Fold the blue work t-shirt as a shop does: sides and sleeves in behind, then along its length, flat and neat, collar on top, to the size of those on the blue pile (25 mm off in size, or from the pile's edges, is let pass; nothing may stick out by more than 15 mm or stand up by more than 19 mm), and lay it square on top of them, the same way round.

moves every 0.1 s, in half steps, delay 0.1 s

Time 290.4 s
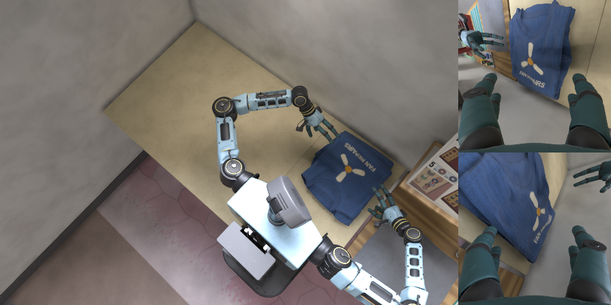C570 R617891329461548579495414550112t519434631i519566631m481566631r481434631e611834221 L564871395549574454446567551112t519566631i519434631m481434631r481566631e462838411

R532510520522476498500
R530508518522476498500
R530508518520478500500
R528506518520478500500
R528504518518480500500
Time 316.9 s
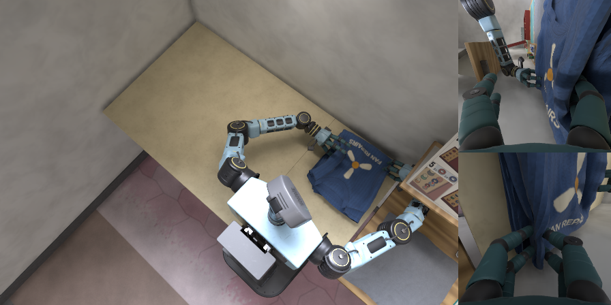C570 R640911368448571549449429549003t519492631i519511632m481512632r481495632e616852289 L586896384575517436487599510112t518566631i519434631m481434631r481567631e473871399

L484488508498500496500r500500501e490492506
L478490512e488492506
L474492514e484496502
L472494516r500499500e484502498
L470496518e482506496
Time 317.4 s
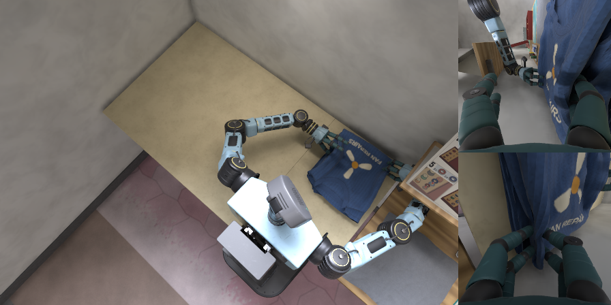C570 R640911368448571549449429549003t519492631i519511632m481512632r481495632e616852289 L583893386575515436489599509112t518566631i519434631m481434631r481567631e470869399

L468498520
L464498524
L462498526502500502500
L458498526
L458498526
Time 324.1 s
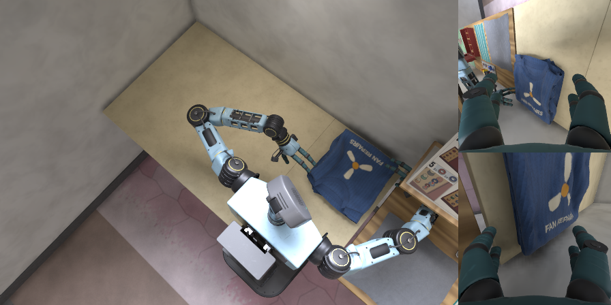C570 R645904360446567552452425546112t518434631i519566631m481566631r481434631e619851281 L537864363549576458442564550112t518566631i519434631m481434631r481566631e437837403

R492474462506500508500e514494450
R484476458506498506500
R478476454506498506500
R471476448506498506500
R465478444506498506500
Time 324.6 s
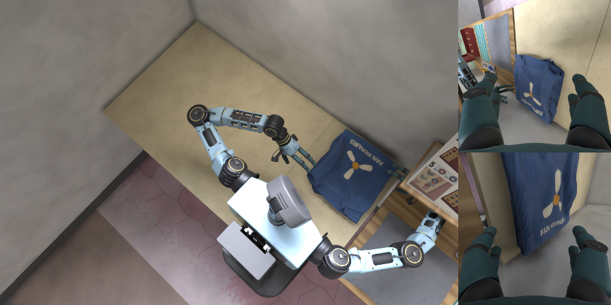C570 R643899352443562554455422543112t518434631i519566631m481566631r481434631e622849269 L537864363549576458442564550112t518566631i519434631m481434631r481566631e437837403

R461478440506498506500
R457478436504498506500
R455476436504498506500
R451478434504498506500
R451478436
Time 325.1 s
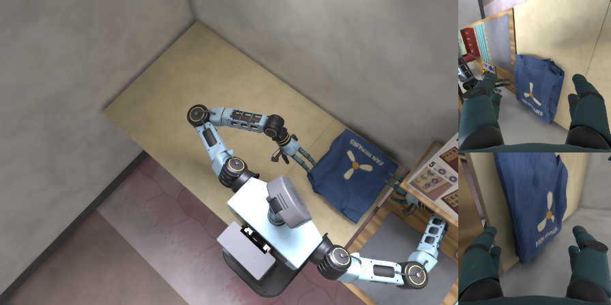C570 R635895341441559556457419540112t518434631i519566631m481566631r481434631e622848252 L537864363549576458442564550112t518566631i519434631m481434631r481566631e437837403

R451478438504498504500
R453478442
R453478444
R455476448
R456476450498496500500
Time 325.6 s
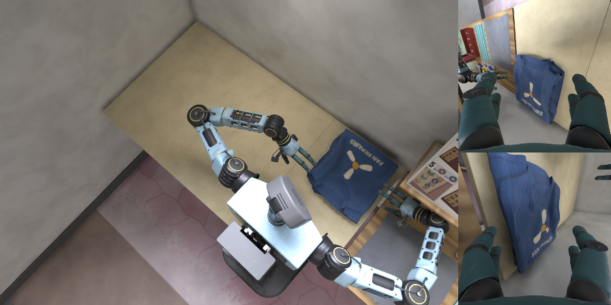C570 R626891329440556557458417538112t518434631i519566631m481566631r481434631e619844237 L537864363549576458442564550112t518566631i519434631m481434631r481566631e437837403

R458476452498496498500
R458476454496496496500
R458476454496496496500
R458476454494496494500
R456474454492496494500
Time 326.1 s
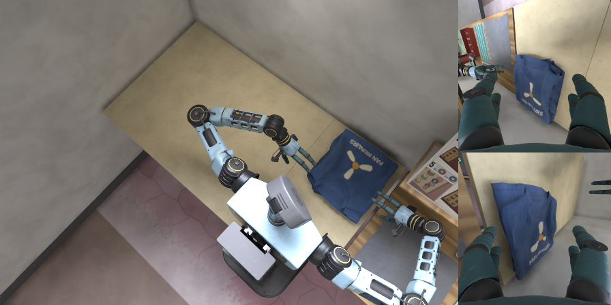C570 R618886320440559554456419539112t518434631i519566631m481566631r481434631e615837226 L537864363549576458442564550112t518566631i519434631m481434631r481566631e438837403

R456474456492496492500
R454474458492496492500
R454474458492496490500
R462480466492498492500
R476486478
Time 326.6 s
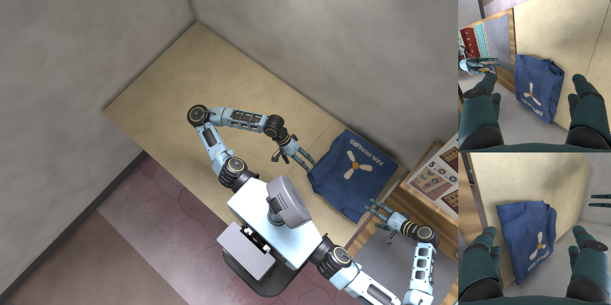C570 R610882312443565550450424542112t518434631i519566631m481566631r481434631e609829218 L537864363549576458442564550112t518566631i519434631m481434631r481566631e438837403

hold
hold
hold
hold
R496500500
R490510502502500500500
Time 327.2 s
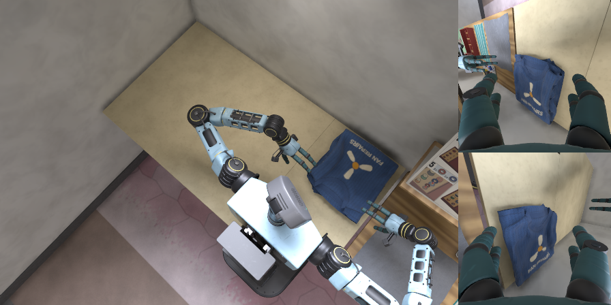C570 R608880310444567548449426544112t518434631i519566631m481566631r481434631e607827216 L538864363549576458442564550112t518566631i519434631m481434631r481566631e438837403

R480522506504500502500
R474532508504500504500
R470536512504500506500
R470534512504500506500
R470534512504500504500
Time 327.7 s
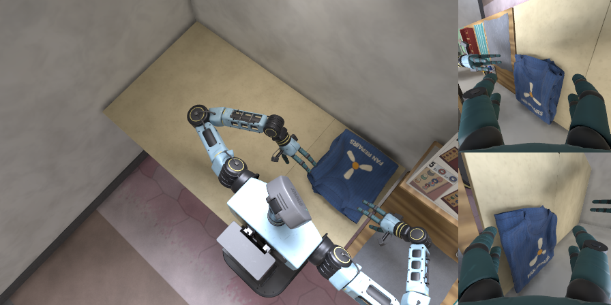C570 R604885311442564550451424542112t518434631i519566631m481566631r481434631e608828216 L537864363549576458442564550112t518566631i519434631m481434631r481566631e438837403

R470532512504500504500
R470530510504500504500
R472530510504500504500
R472528510504500504500
R474528510504500504500
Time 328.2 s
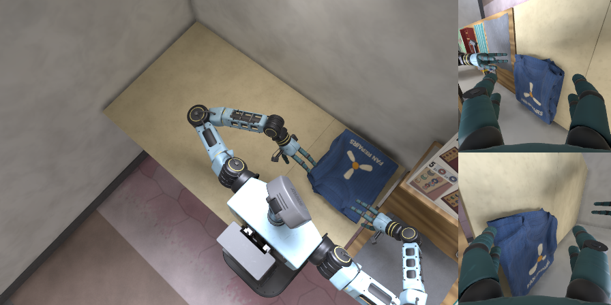C570 R599892314440561551453421540112t518434631i519566631m481566631r481434631e609830218 L537864363549576458442564550112t518566631i519434631m481434631r481566631e438837403

R476526510504500504500
R476524510504500504500
R478522510
R480522510502500502500
R482520510502500502500
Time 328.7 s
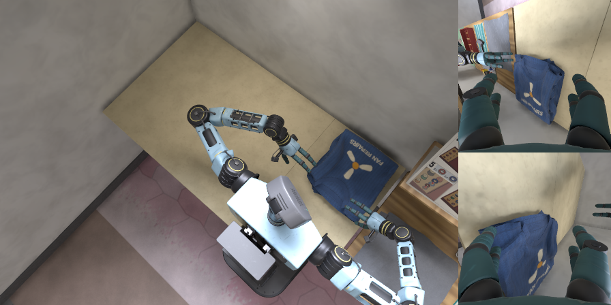C570 R594897316438558553456419538112t518434631i519566631m481566631r481434631e610833219 L537864363549576458442564550112t518566631i519434631m481434631r481566631e438837403

R482516510
R484514510
R486508508
R486504508
R486502508
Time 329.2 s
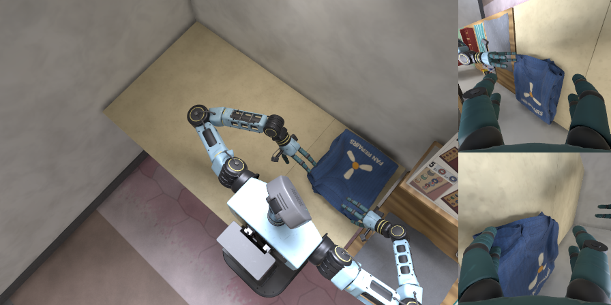C570 R591900318438557553456418537112t518434631i519566631m481566631r481434631e611835221 L537864363549576458442564550112t518566631i519434631m481434631r481566631e438837403

R486500508
R484500508
R484498508
R484498508
R486498508
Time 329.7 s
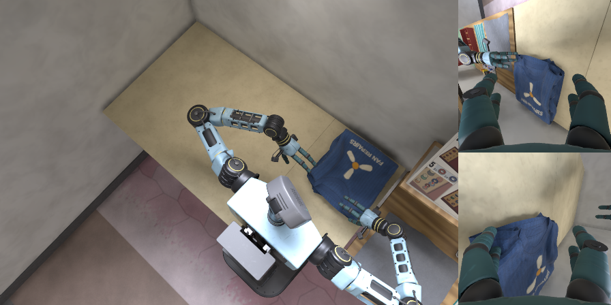C570 R589900320438557553456418537112t518434631i519566631m481566631r481434631e612836222 L537864363549576458442564550112t518566631i519434631m481434631r481566631e438837403

R486500508
R486500508
R484500508
R486498508
R488498504
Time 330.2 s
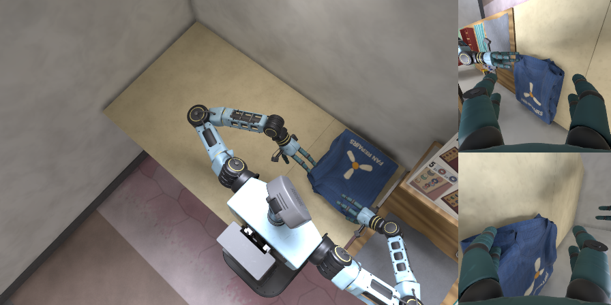C570 R586900322438557553456418537112t518434631i519566631m481566631r481434631e612838223 L537864363549576458442564550112t518566631i519434631m481434631r481566631e438837403

hold
hold
R498500500
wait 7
R496494500
R494488504
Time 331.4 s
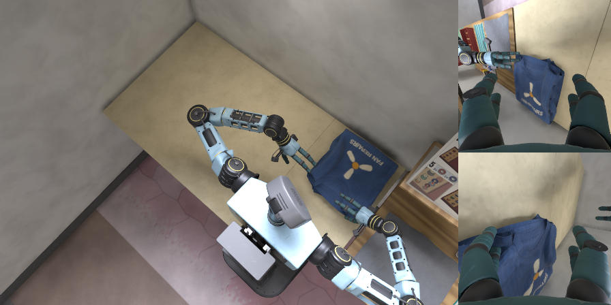C570 R585900323438557553456418537112t518434631i519566631m481566631r481434631e613838223 L537864363549576458442564550112t518566631i519434631m481434631r481566631e438837403

R494480504
R496478506
R498476504
R502474504
R506472506
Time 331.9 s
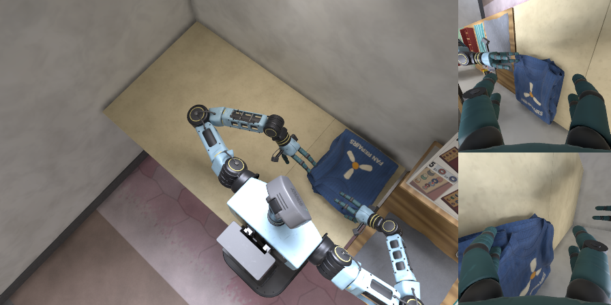C570 R585897323438557553456418537112t518434631i519566631m481566631r481434631e613837223 L537864363549576458442564550112t518566631i519434631m481434631r481566631e438837403

R512472508
R518470512
R522472514
R516478510
R510486506
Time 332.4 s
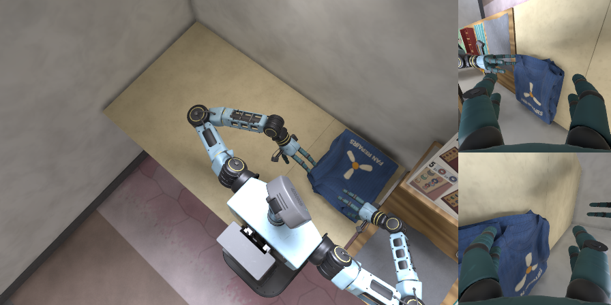C570 R587891325438557553456418537112t518434631i519566631m481566631r481434631e613837224 L537864363549576458442564550112t518566631i519434631m481434631r481566631e438837403

hold
hold
hold
hold
L502512502498500496500
L506524506496498492500
